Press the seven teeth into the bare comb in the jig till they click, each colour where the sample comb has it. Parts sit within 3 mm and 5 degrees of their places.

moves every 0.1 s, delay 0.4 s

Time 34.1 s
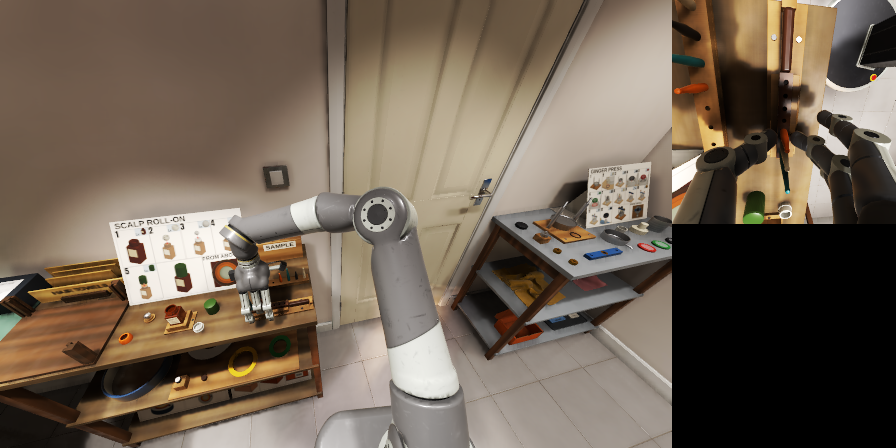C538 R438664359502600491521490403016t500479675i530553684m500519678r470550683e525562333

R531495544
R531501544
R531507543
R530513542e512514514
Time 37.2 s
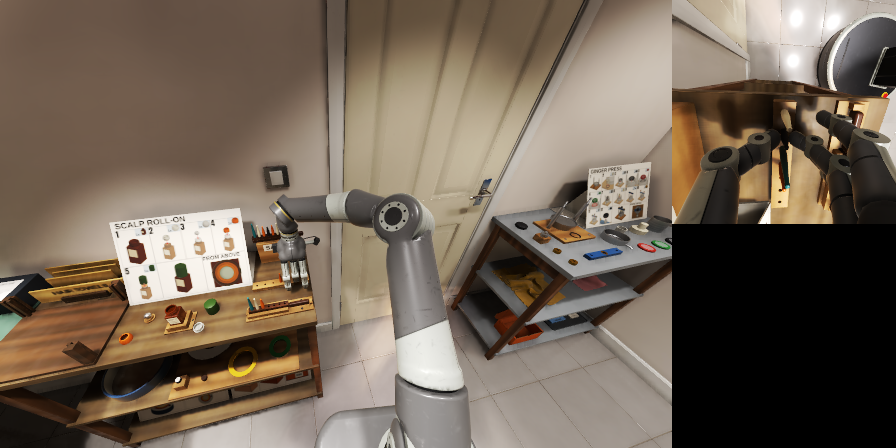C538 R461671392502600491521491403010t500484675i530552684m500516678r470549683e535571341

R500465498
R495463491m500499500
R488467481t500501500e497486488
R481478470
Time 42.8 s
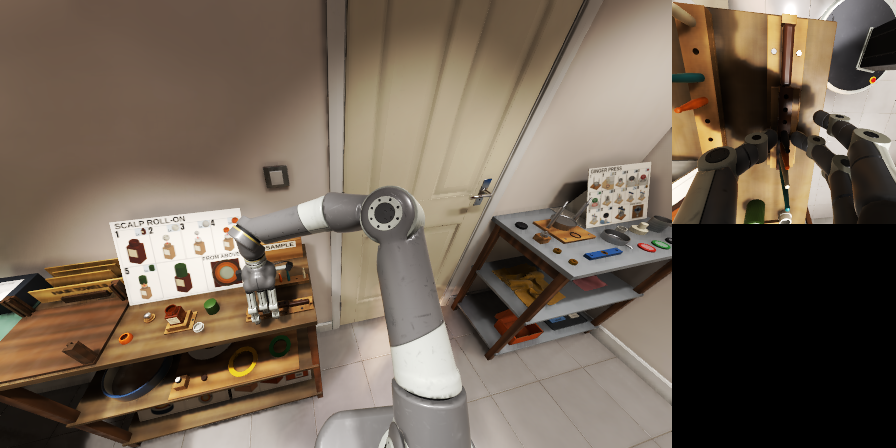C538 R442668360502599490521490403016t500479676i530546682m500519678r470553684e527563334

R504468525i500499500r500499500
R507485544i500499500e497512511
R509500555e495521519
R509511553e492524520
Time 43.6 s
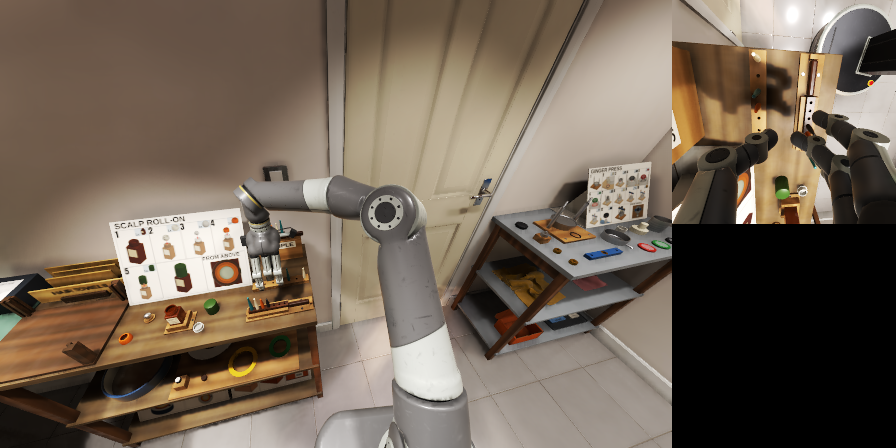C538 R446650382502599490521489403016t500480676i530546683m500519678r470552684e526564335

R500526500
R500516500
R500508500
hold
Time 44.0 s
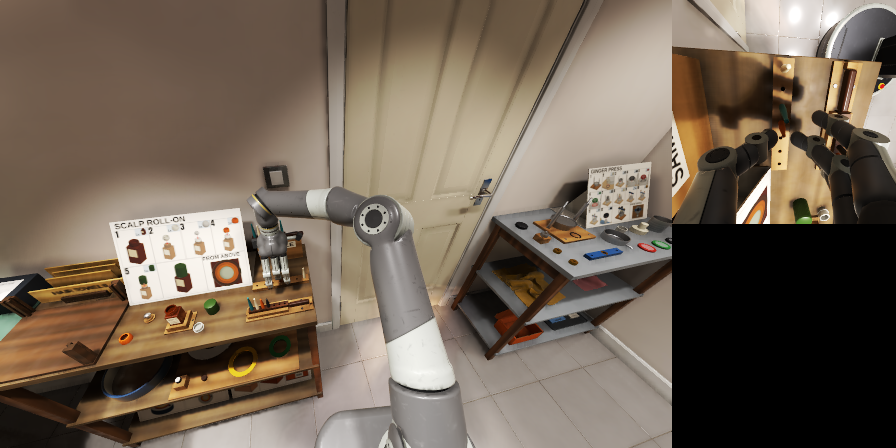C538 R447666389502599490521490403016t500480676i530546683m500519678r470552684e525573341

hold
hold
Rt500502500m500499500
hold
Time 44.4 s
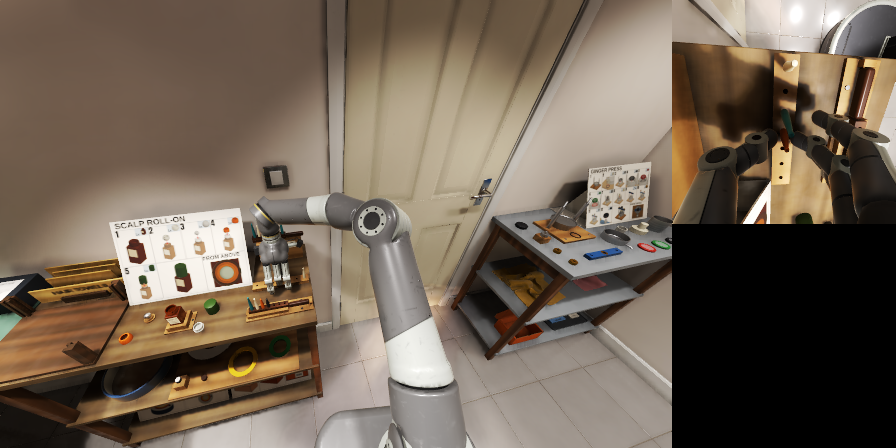C538 R447671389502600491521490403016t500480676i530546683m500519678r470552684e524574343

hold
Rt500502500m500499500
Rm500499500
Rt500502500
Rt500502500m500499500
Rt500502500m500499500
Rt500502500m500499500
Rt500502500m500499500
hold
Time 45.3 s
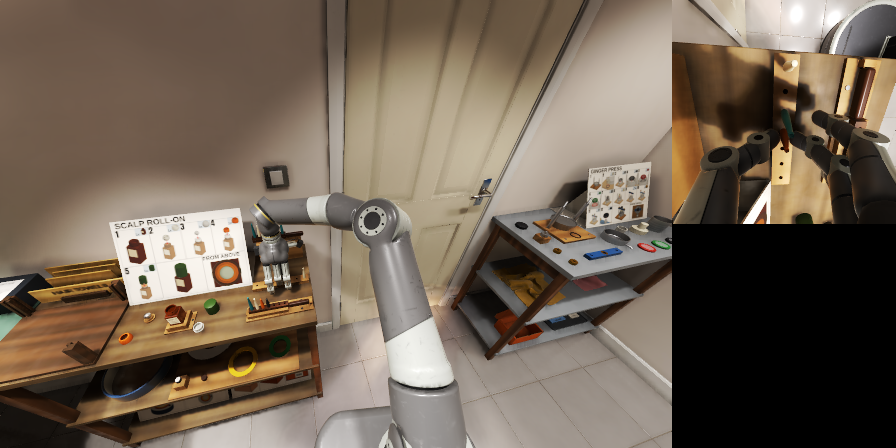C538 R447671389502600491521491403012t500483676i530546683m500517678r470552684e525574343

Rt500502499
R500499500
R500492500m500499500
R500483500t500501500
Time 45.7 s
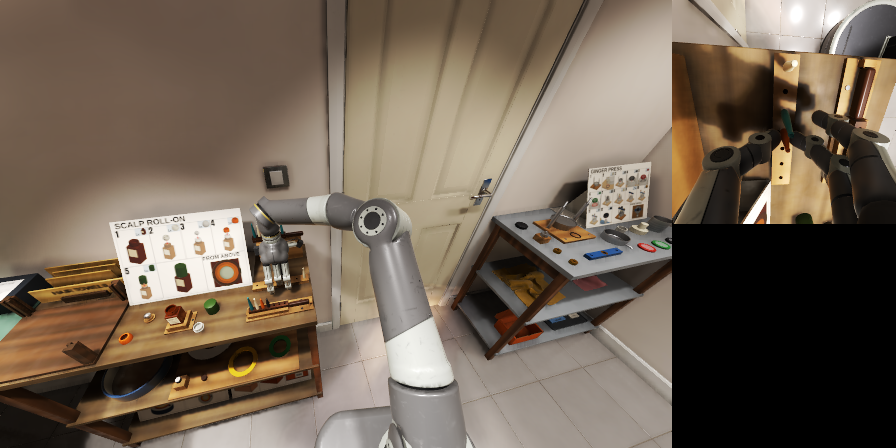C538 R447671389502600491521491403010t500484676i530546683m500517678r470552684e525574343

R500472500
R500464498m500499500
R500462488
R500466476
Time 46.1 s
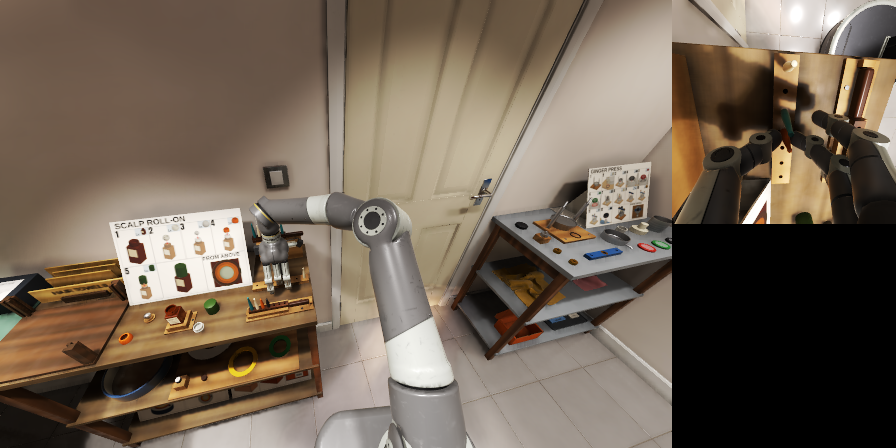C538 R447669389502600491521491403009t500485676i530546683m500517678r470552684e525574342

R500477464e511479483
R500489456e513481484
R500500454
R500509456
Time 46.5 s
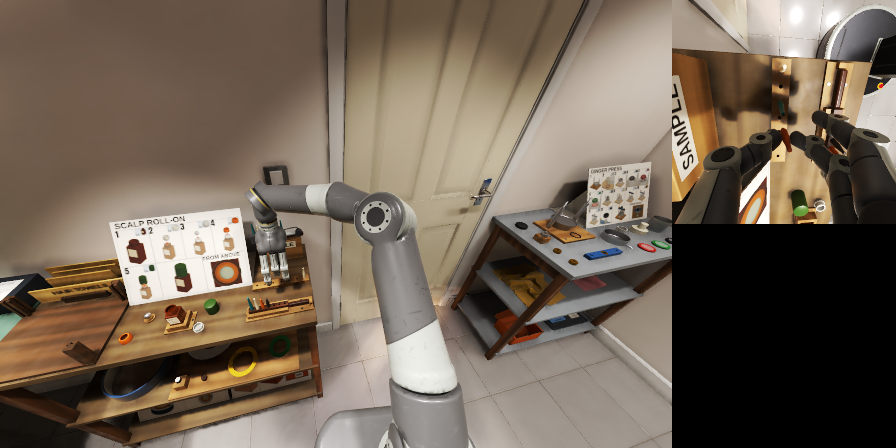C538 R447653385501600491521491403009t500485676i530546683m500518679r470552684e526564335

R500520471
R500528488
R500527498
R500518500499500500500
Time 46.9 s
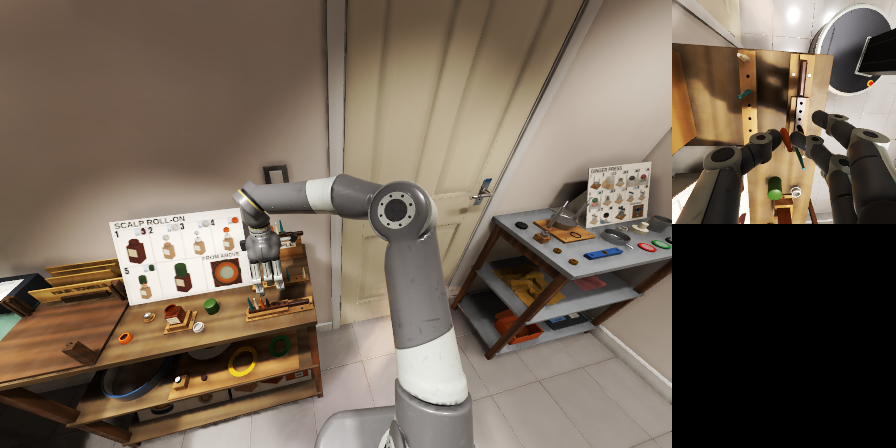C538 R446649366502600492521491403009t500485676i530546683m500518679r470552684e531556328

R500508500
hold
hold
hold
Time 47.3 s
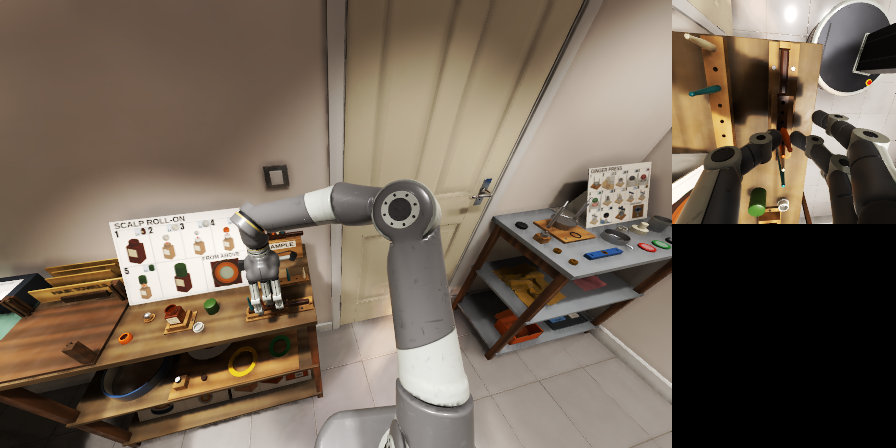C538 R447659361502600491521491403009t500485676i530546683m500518679r470552684e531558330

R501503500t500509496i500576477m500486494r500570475
R501506500t500515493i500569483m500476489r500563481
R500507499t500517492i500549486m500473487r500545486
R500507499t500513494i500502498m500479491r500502499
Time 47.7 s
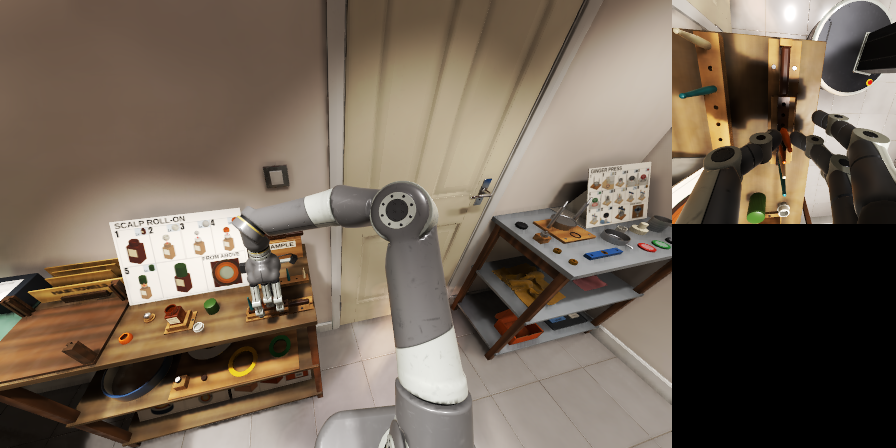C538 R446661361502600490521490403009t500485676i530546683m500518679r470552684e530559331

R500507500i500496502
R501507500i500492504r500492505
Ri500493504r500492504
R500501500
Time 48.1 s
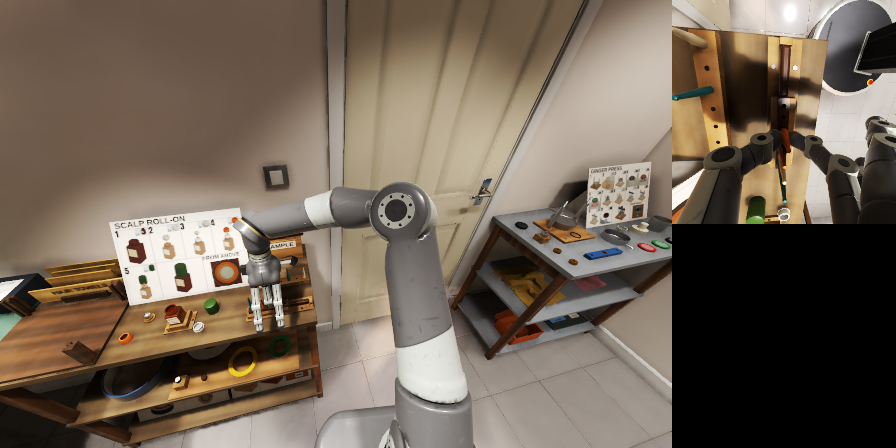C538 R446664361502600490521490403005t500487675i530609669m500515677r470610668e530559332

Ri500494503r500495502
hold
R500500500r500498501
R500504500
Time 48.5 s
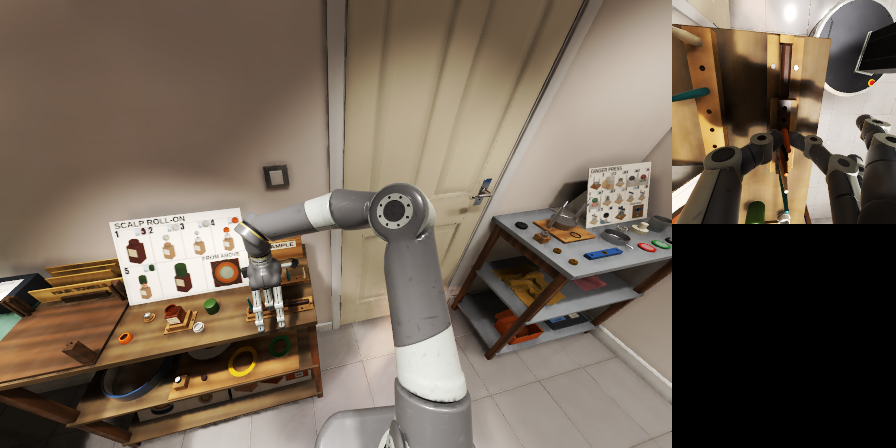C538 R447666361502600490521490403005t500487675i530600674m500515677r470599674e530560332

R500509500
R500510500
R501511500t500515493m500475489
R501506500t500518492m500471486
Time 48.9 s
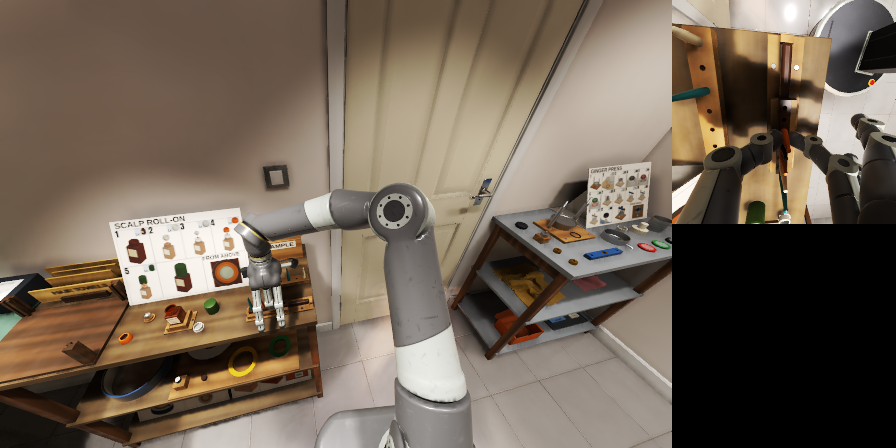C538 R447666361502600490521490403005t500487675i530595676m500515677r470596676e530560333

R501502499t500520491m500466483
Rt500523488m500462479
Rt500526486m500459476
Rt500527485m500457474
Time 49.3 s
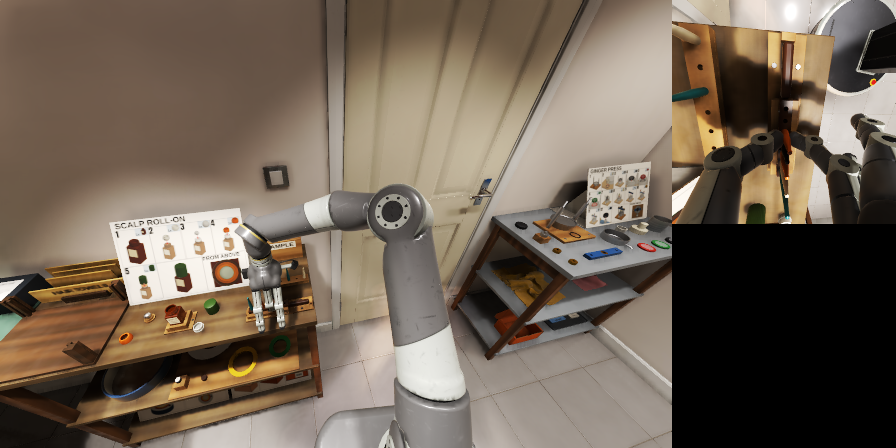C538 R446668361502600491521490403004t500488674i530595676m500515677r470595676e529561334

hold
Rt500506496i500494502m500481491r500494502
Rt500487500i500493502m500509500r500493502
Rt500485499i500481507m500508499r500481507
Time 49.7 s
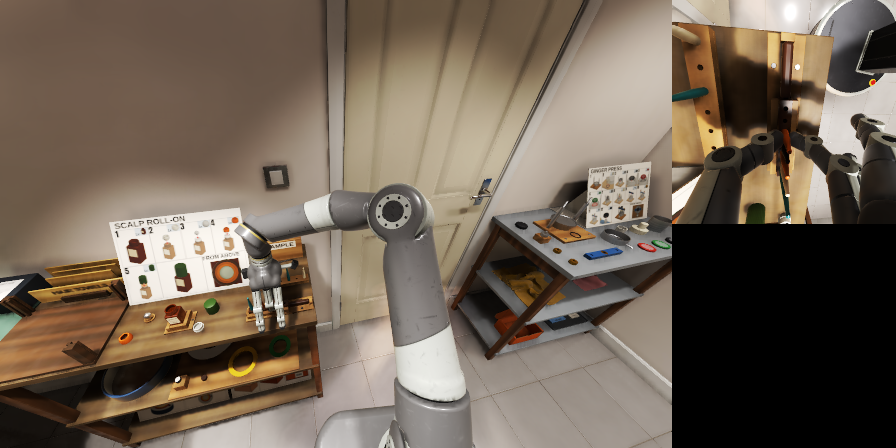C538 R446668361502600490521490403003t500488674i530595676m500515677r470595676e530561333

R500502500t500486499i500481506m500509500r500481506
Rt500492500i500481505m500505501r500481505
R500499500t500501502i500482504m500499502r500482504
Rt500505502i500485502m500496501r500485502
Ri500487501m500496501r500488501
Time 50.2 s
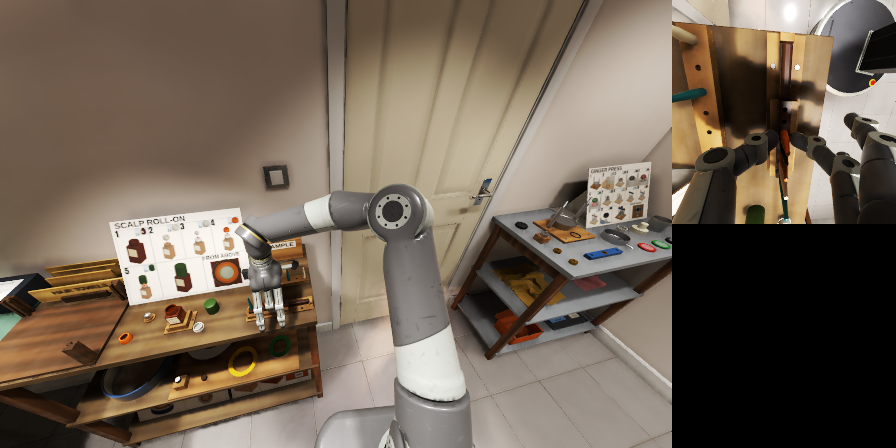C538 R447668361502600490521490403018t500478674i530584680m500520676r470584680e530561333

Rt500504501r500492500
Ri500493499r500493499
Ri500493499m500499500r500493499
Ri500493499r500494499
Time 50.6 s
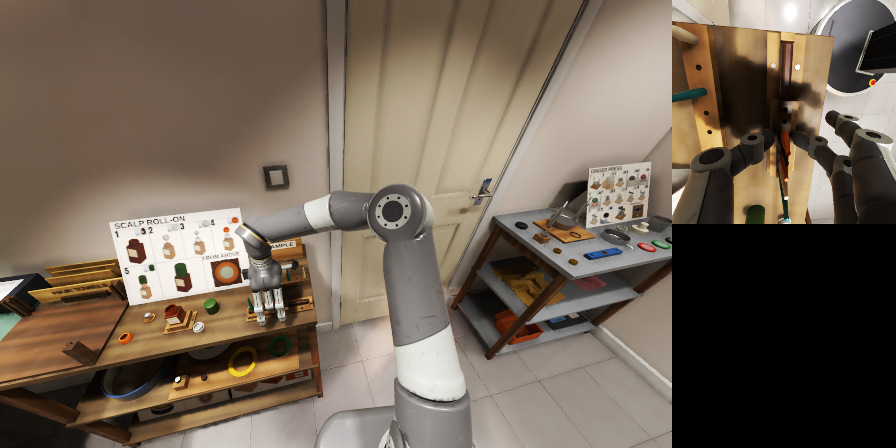C538 R447668361502600490521490403019t500477675i530561685m500520678r470561685e530561333

Ri500494499r500494499
R500498500i500499500r500499500
R500488500i500499500r500499500
R501475501i500499500r500499500e504492494
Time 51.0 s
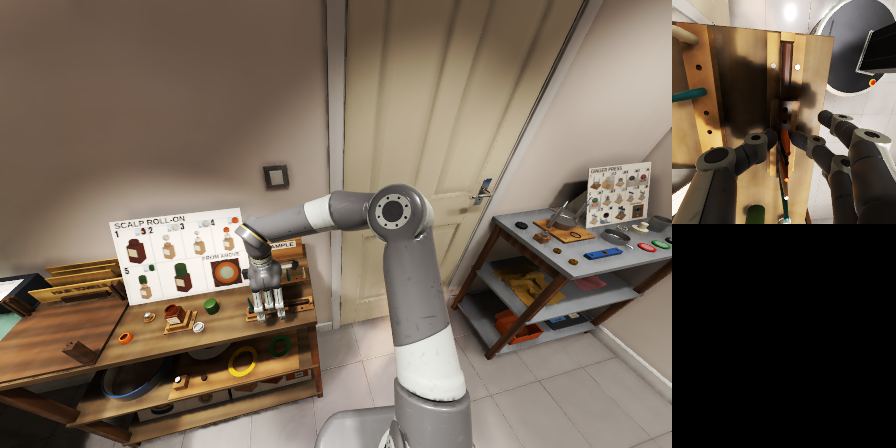C538 R447668361502600490521490403017t500479676i530553684m500519678r470553684e530561333

R503466503i500499500r500499500
R507464509
R515473523
R524487536
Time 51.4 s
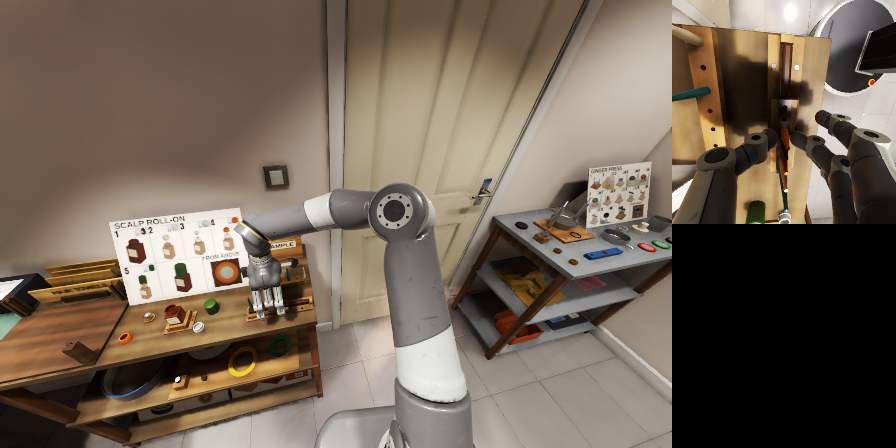C538 R447664361502600491521490403016t500479676i530550683m500519678r470551684e530560332

R529497542
R529501542
R528504541
R526509539
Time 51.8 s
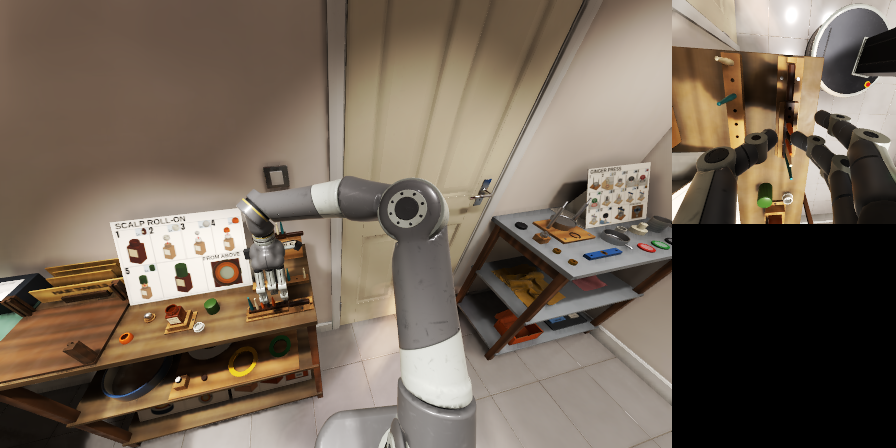C538 R453651370502600491521490403016t500479676i530550683m500519678r470550683e534556329

R520521530e507516514
R512531518e506518514
R506534508e504515511
R501531502501500500500e502511508
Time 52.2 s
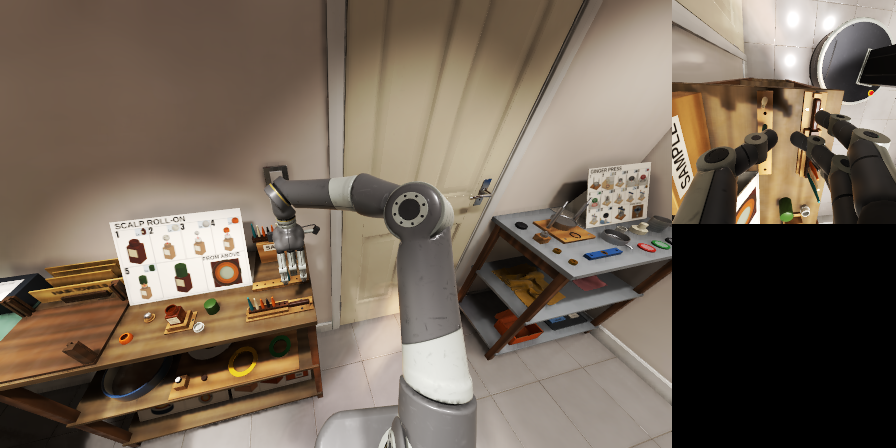C538 R464652387502599490521490403016t500479676i530550683m500519678r470550683e537560332

R500522499e501508506
R500514499
R500507500
hold
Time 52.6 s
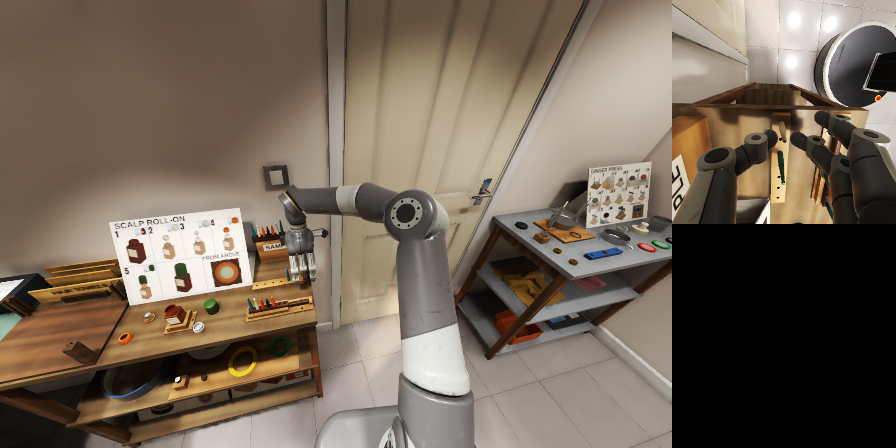C538 R469665393502599490521490403016t500479676i530550683m500519678r470550683e540567338

hold
hold
Rt500502500m500499500
hold
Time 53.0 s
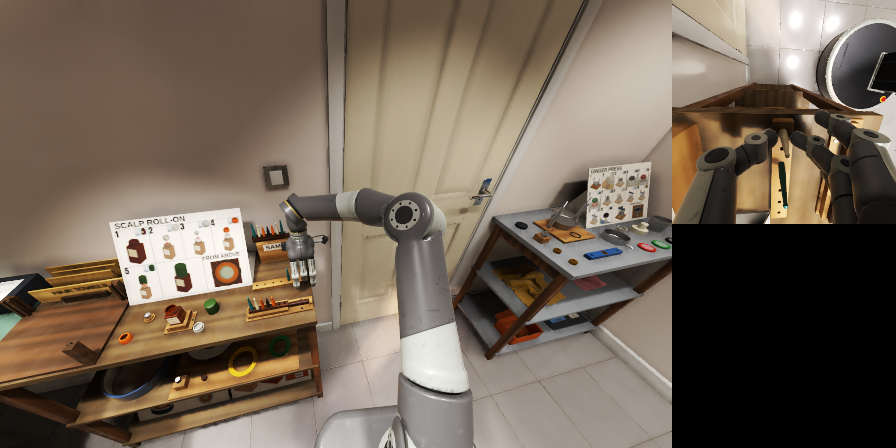C538 R469671393502600491521491403016t500479676i530550683m500519678r470550683e540570340

hold
Rt500502500m500499500
Rm500499500
hold
Rt500502500m500499500
Rm500499500
Rm500499500
Rt500502500m500499500
hold
Rm500499500
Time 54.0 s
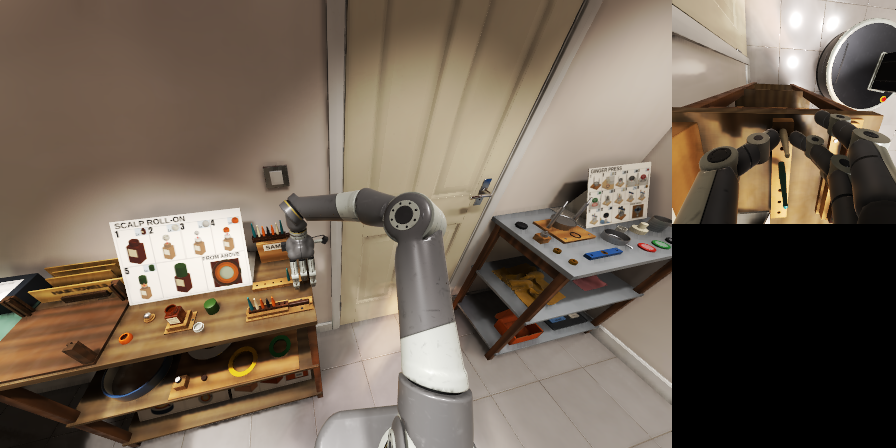C538 R469671393502600491521491403011t500482675i530550683m500517678r470550683e540570340

R500498500
R500492500
R500483500m500499500
R500470500
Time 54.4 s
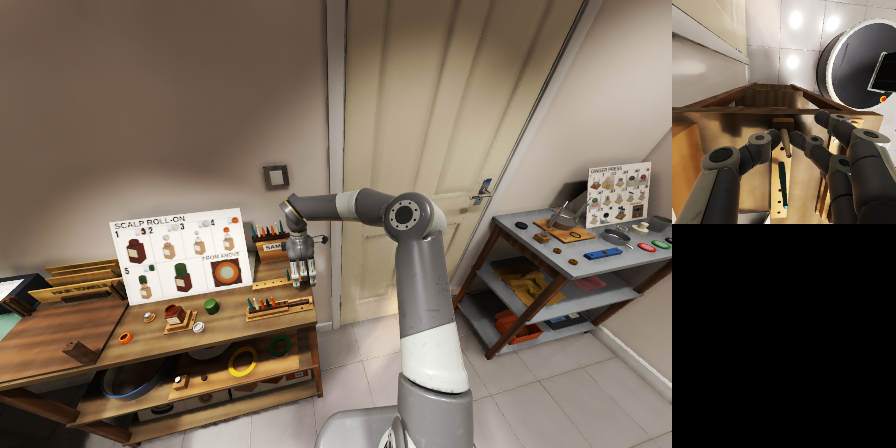C538 R469671393502600491521491403009t500484676i530550683m500517678r470550683e540570340

R499461497t500501500
R491465484
R483475470m500499500
R478486461
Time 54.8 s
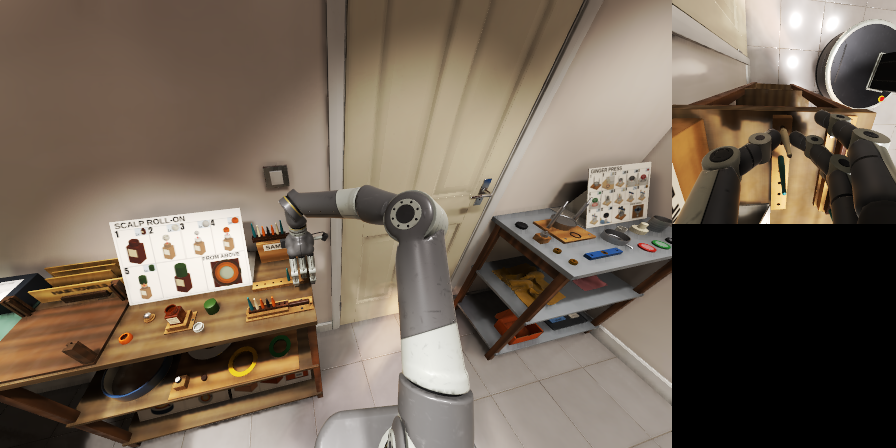C538 R469663393502600491521491403009t500484676i530550683m500517678r470550683e540566338

R476494456e495488489
R475500455
R476505457499500500500
R482514467
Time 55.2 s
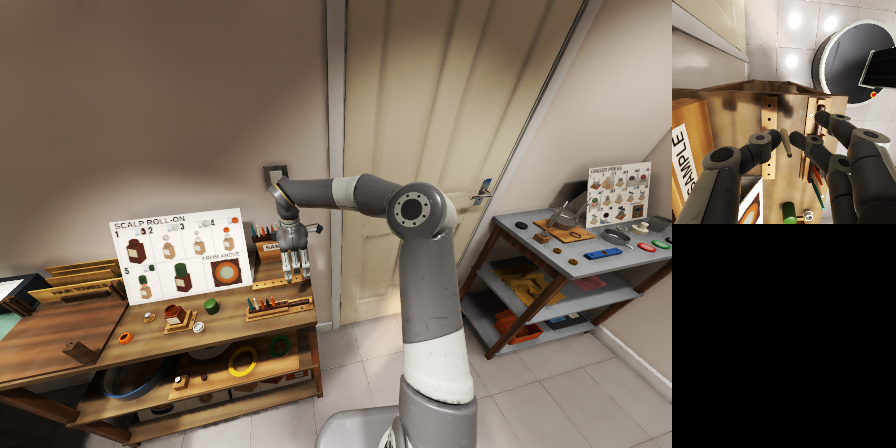C538 R464652384502600491521491403009t500484676i530550683m500517679r470550683e539560333

R489522480
R495522491
R499517498
R500509500
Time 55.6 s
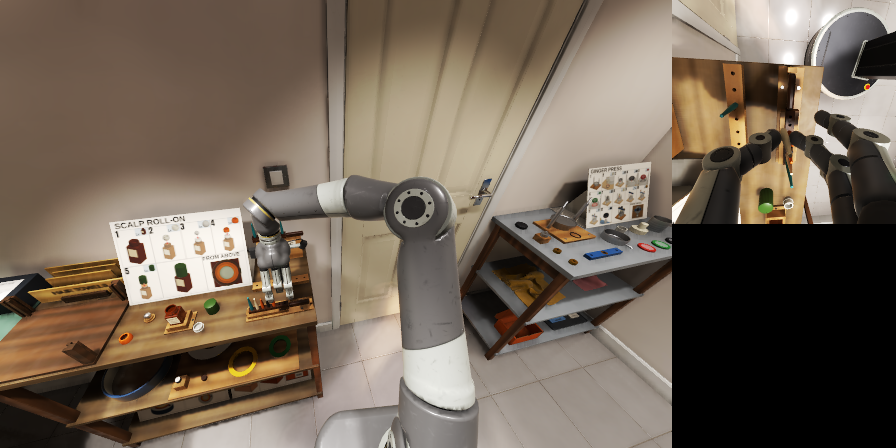C538 R453654364502600491521491403009t500484676i530550683m500517679r470550683e535555328

hold
hold
hold
R501503500t500504498i500542494m500492497r500542493
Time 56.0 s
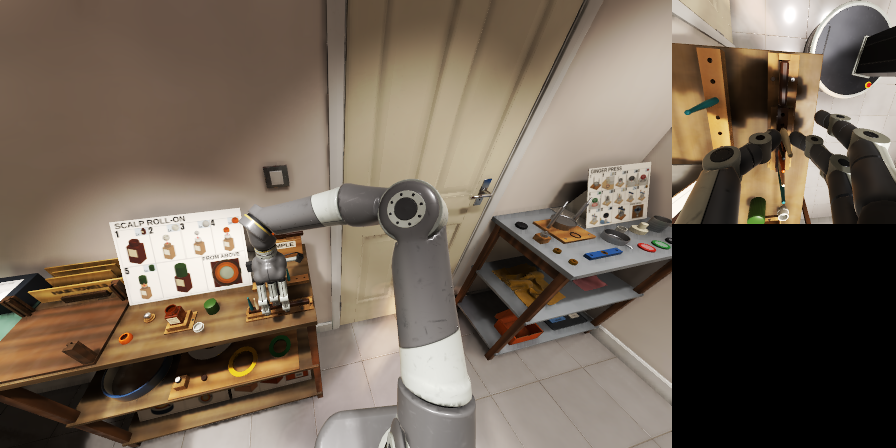C538 R451661362502600490521490403009t500484676i530550683m500517679r470550683e534557330

R501507499t500514494i500569478m500478490r500569478
R500508500t500523489i500557483m500465481r500557483
R500507500t500525487i500523490m500463479r500523491
R500506500i500495503r500495503
R500506500t500521489i500492505m500466481r500492505
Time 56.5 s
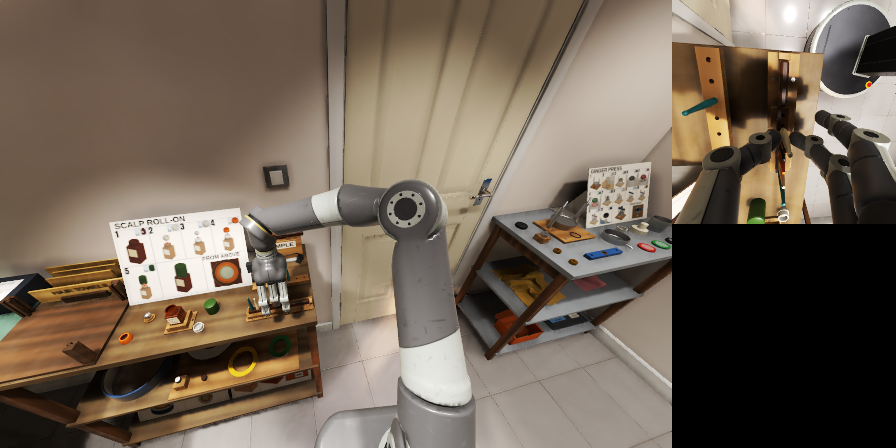C538 R451663362502600490521490403007t500485676i530568683m500515678r470568683e534558331

R500504500t500516493i500492505m500473487r500492505
Rt500512495i500492504m500480491r500492504
Ri500494503r500494503
Rr500497501
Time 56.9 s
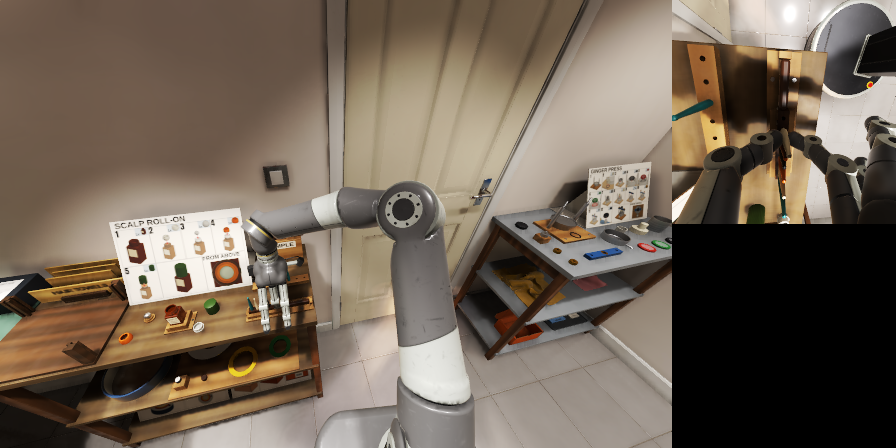C538 R451665361502599490521490403004t500487675i530607670m500514677r470607670e533559331

R500501500i500497501r500497501
R500505500
R501509500
R501510500t500514494m500477490
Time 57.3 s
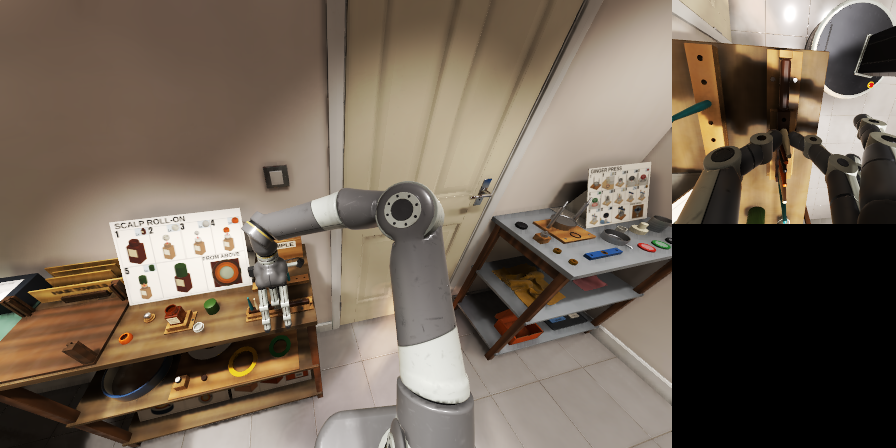C538 R451666361502600490521490403005t500486675i530597676m500514677r470597675e533559332

R501511499t500516492m500473487
R500507499t500519491m500468484
R501503499t500521489m500464481
R501503499t500524488m500461478
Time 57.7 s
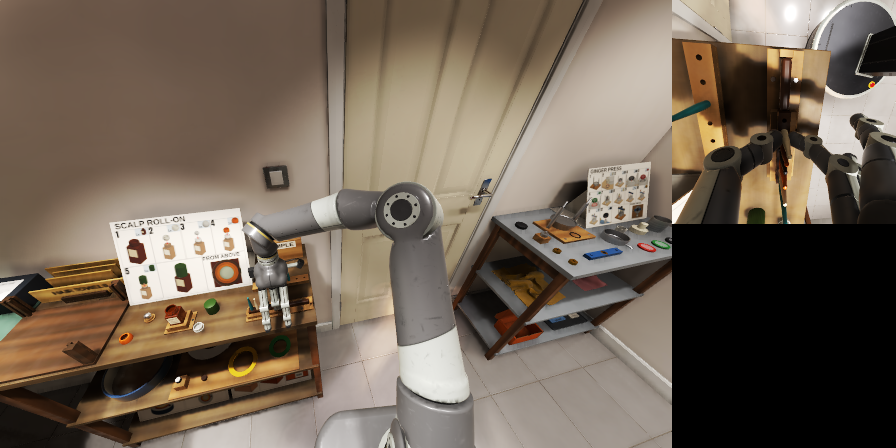C538 R451668362502600491521491403004t500487675i530594676m500515677r470595676e533560333

Rt500527485m500457474
hold
hold
Rt500490500i500497500m500506500r500497500
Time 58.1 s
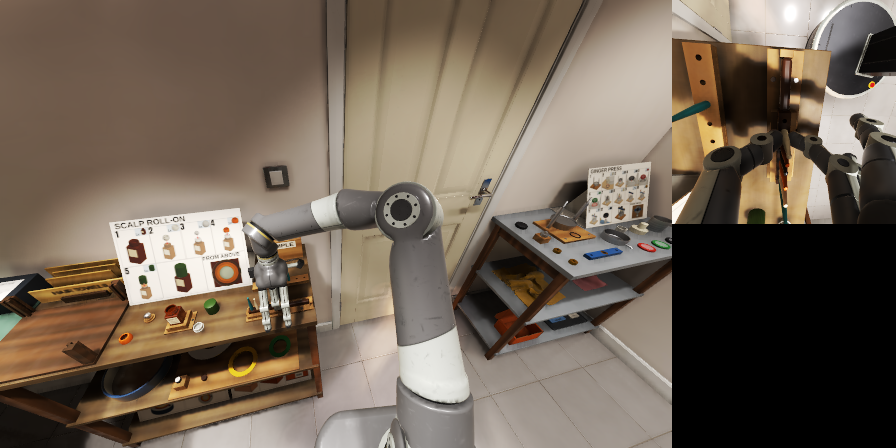C538 R451667362502600491521490403004t500487674i530594676m500514677r470595676e533560332

Rt500484500i500485505m500509500r500486505
Rt500486499i500481506m500508499r500481507
Rt500487500i500481506m500509500r500481506
Rt500499501i500481504m500501501r500481505
Rt500504502i500482503m500497502r500483503
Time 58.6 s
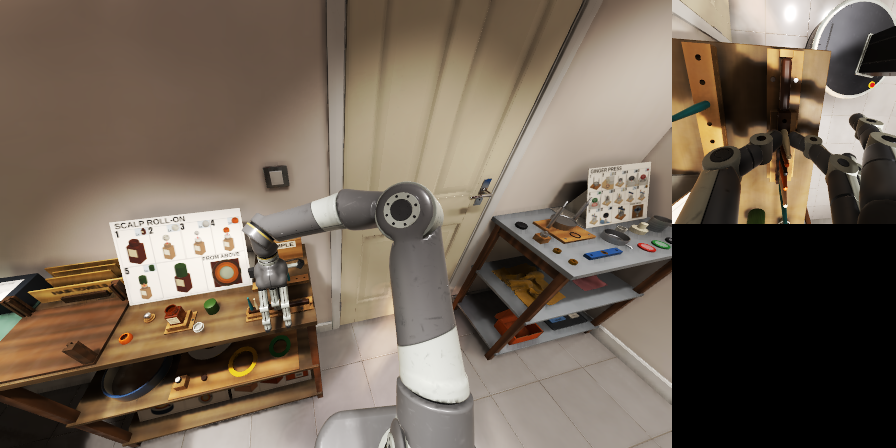C538 R451668361502600490521490403011t500482674i530590677m500516676r470591677e533560332

Rt500507502i500485502r500486502
Ri500488501r500490501
Ri500491500r500492500
Ri500493499r500494499
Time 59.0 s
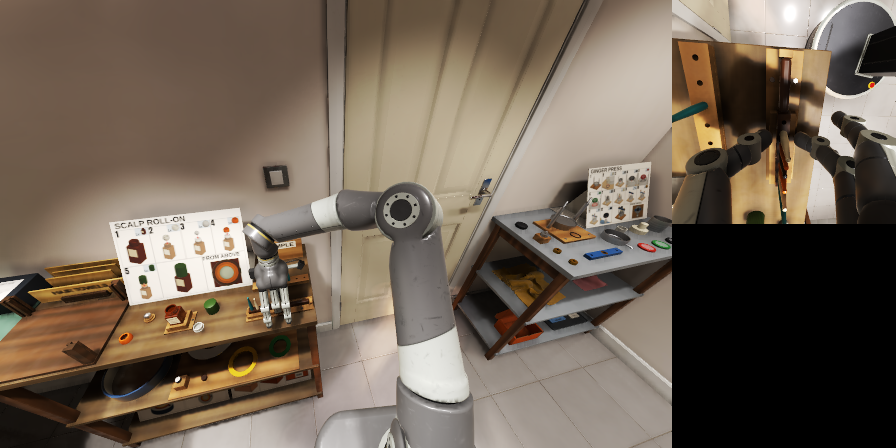C538 R451668361502600490521490403027t500473674i530570683m500523677r470571684e533560332

Ri500494499r500494499
Ri500495499r500495499
R500498500i500499500r500499500
R500487500i500499500r500499500
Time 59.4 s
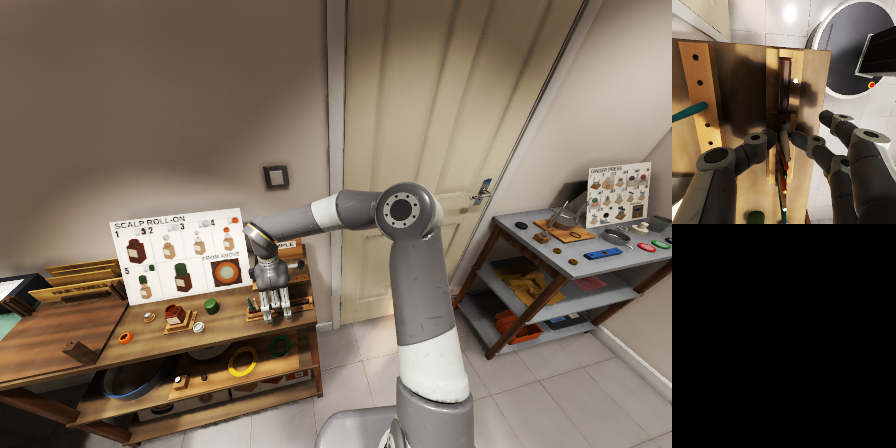C538 R451668361502600490521490403017t500479676i530554684m500519678r470556685e533560332

R500475501r500499500e503492493
R501465505r500499500e504491491
R502463512
R503473528r500499500
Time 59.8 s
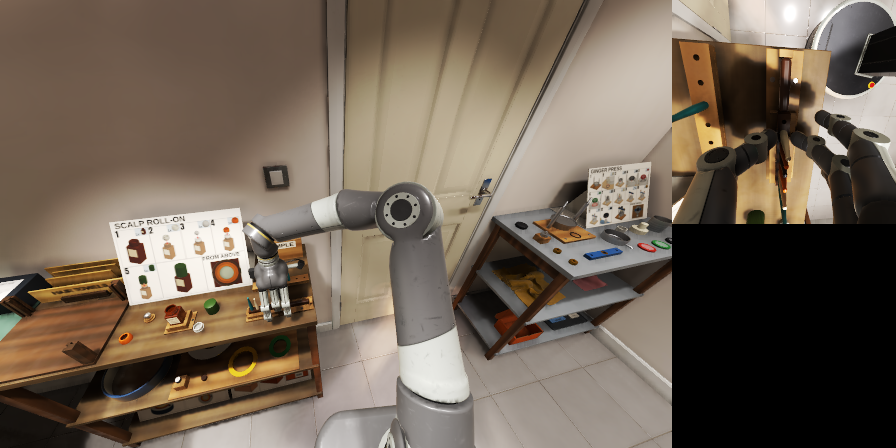C538 R451667361502599490521490403017t500479676i530550684m500519678r470553684e533560332

R504487543
R505500550
R505509549
R504521537501500500500
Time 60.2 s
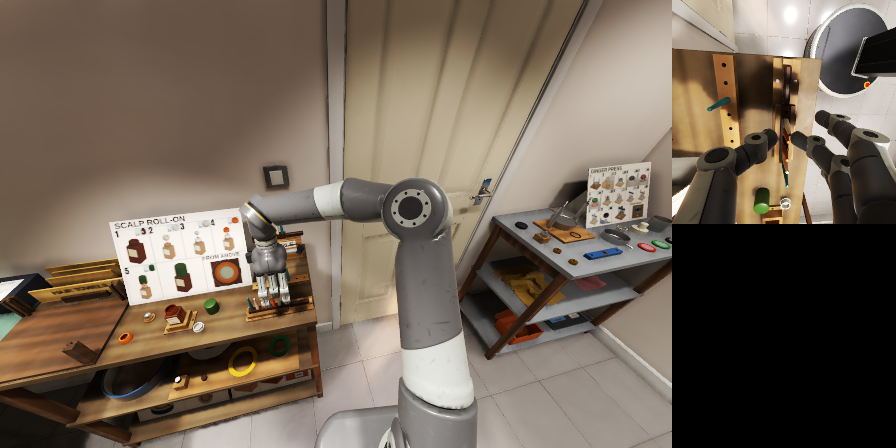C538 R452652366501600491521491403016t500479676i530550684m500519678r470552684e535556329

R502533523
R501536510
R500532503e502514511
R500523500
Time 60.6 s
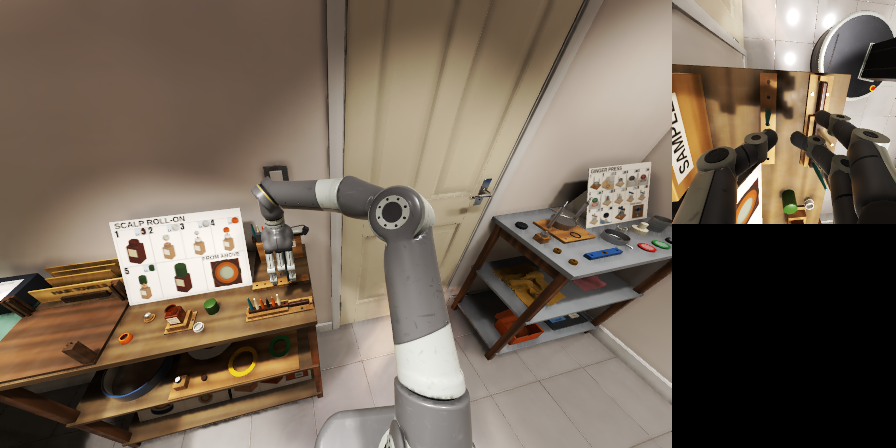C538 R454655387502599490521490403016t500479676i530550684m500519678r470552684e530565337

R501515499
R500507499
hold
R500500500
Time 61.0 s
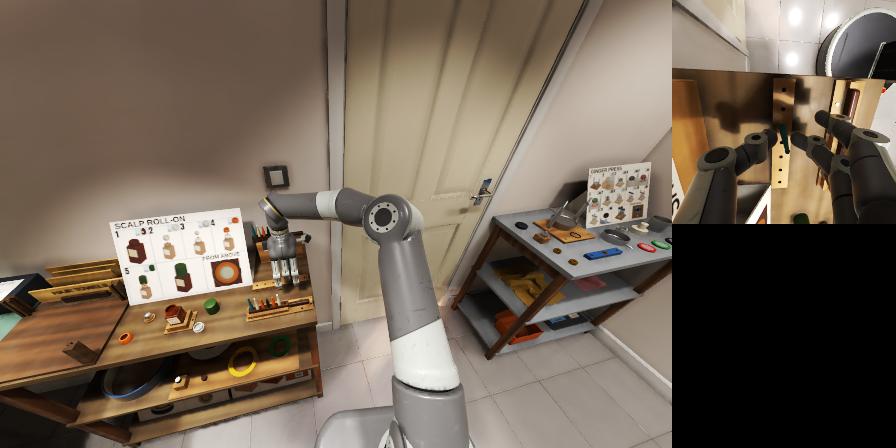C538 R454669390502600490521490403016t500479676i530550684m500519678r470552684e530572342

hold
Rt500502500m500499500
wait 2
Rt500502500m500499500
Rm500499500
hold
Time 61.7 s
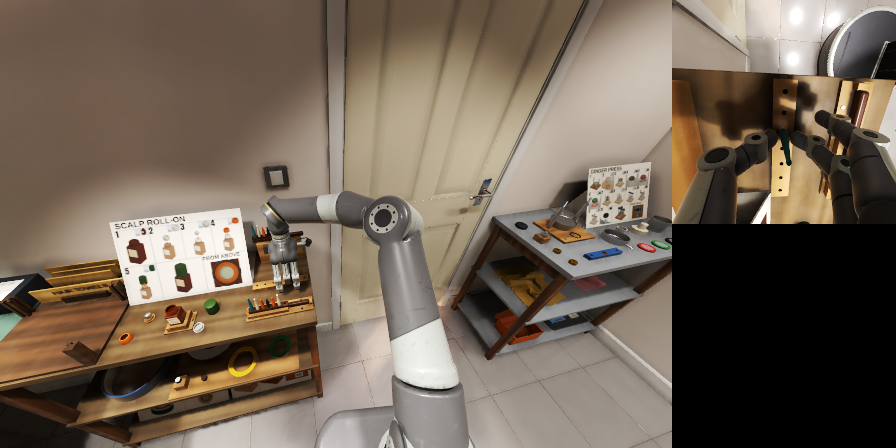C538 R454671390502600491521491403016t500480676i530550684m500519678r470552684e530573342

Rt500502500m500499500
Rm500499500
Rm500499500
Rt500502500m500499500
Rm500499500
Rt500502500
hold
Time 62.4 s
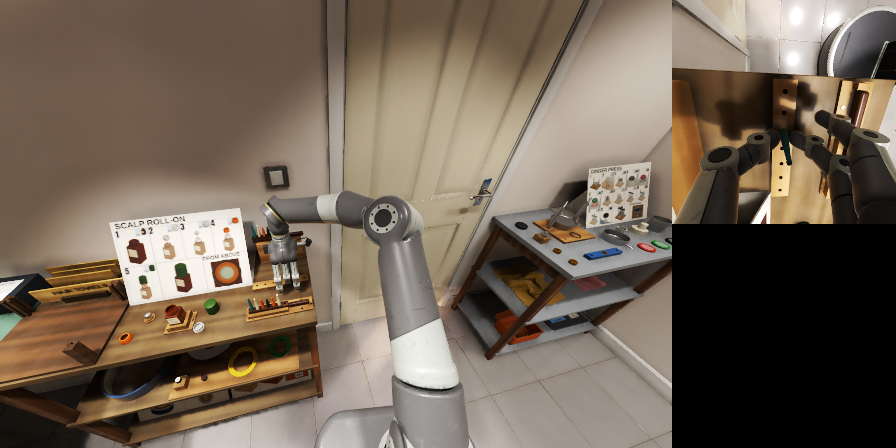C538 R454671390502600491521491403011t500483676i530550684m500517678r470552684e530573342

R500499500
R500492500
R500483499m500499500
R500472494
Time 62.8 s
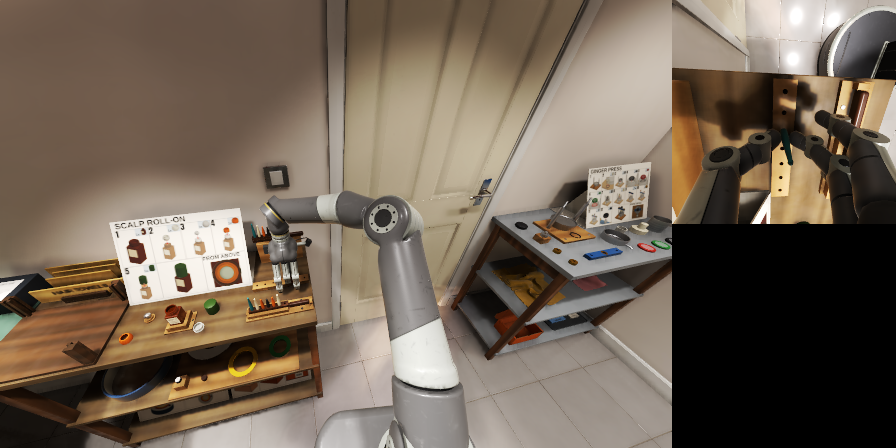C538 R454671390502600491521491403009t500484676i530550684m500517678r470552684e530573342

R501465487
R502467473m500499500
R502475462
R502486455e513478480
